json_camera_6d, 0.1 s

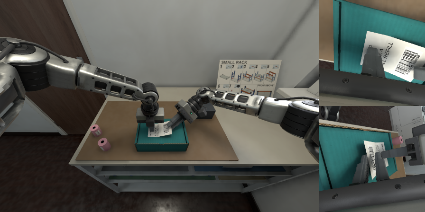R 54 92 496, -73 68 6, -59 -59 -55, 14. L -36 109 509, 1 73 69, 100 -1 0, 0. Base. Head 0 43. Camera 528, 0 -73 -68
{"right": {"position": [0.054, 0.092, 0.496], "rotation": [0.343, 0.440, -0.830, -0.588, -0.589, -0.555], "gripper": 0.014}, "left": {"position": [-0.036, 0.109, 0.509], "rotation": [-0.004, -0.686, 0.727, 1.000, -0.007, 0.000], "gripper": 0.000}, "base": [0.000, 0.000, 0.000], "head": [0.001, 0.752]}

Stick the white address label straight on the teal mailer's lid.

{"right": {"position": [0.065, 0.085, 0.490], "rotation": [0.343, 0.439, -0.830, -0.588, -0.590, -0.554], "gripper": 0.014}, "left": {"position": [-0.036, 0.112, 0.512], "rotation": [-0.004, -0.684, 0.729, 1.000, -0.006, 0.000], "gripper": 0.000}, "base": [0.000, 0.000, 0.000], "head": [0.001, 0.751]}
